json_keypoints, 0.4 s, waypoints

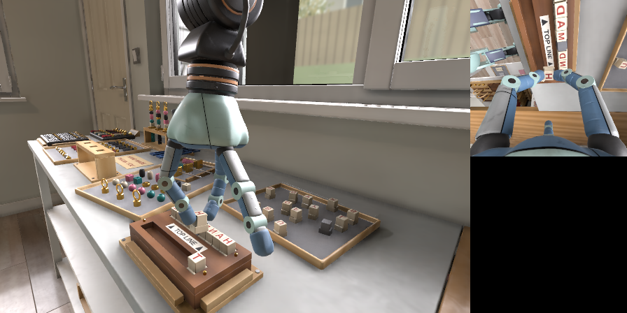R 359 -66 852, -10 0 -100, 77 -63 -8, 80, tips 0 -16 147, 14 8 147, -97 56 127. Base. Camera 183 -297 1003, 69 68 -25, 71 -71 2
{"arm": {"points": [370.7, -67.0, 971.4, 320.3, -34.7, 856.0, 397.2, -98.2, 848.0], "thumb": [0.0, -15.6, 147.1], "index": [13.8, 8.3, 146.8], "middle": [-97.5, 56.0, 126.9]}, "base": [0.0, 0.0, 0.000]}

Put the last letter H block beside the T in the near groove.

{"arm": {"points": [351.4, -73.1, 963.9, 300.3, -49.4, 849.6, 370.7, -96.5, 840.2], "thumb": [0.0, -13.1, 146.2], "index": [11.2, 4.7, 145.2], "middle": [-97.8, 55.7, 126.3]}}
